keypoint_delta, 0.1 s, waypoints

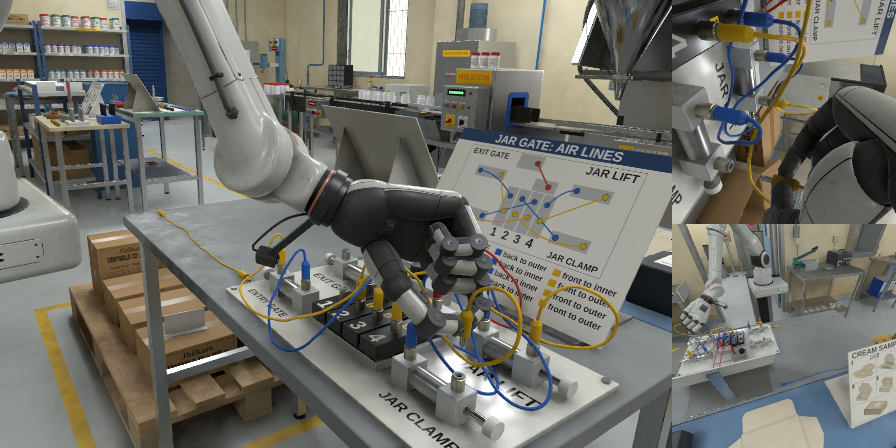R 148 267 502, 51 57 -65, 79 -1 61, 0, tips 25 52 155, 26 78 157, 10 64 89, -14 61 79, -31 60 72. Base. Camera 390, 1 29 96, 100 -2 0

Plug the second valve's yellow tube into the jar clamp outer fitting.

R501506500496500497503500503t502519490i504482489m500500500r500500499l501499501 B500500500
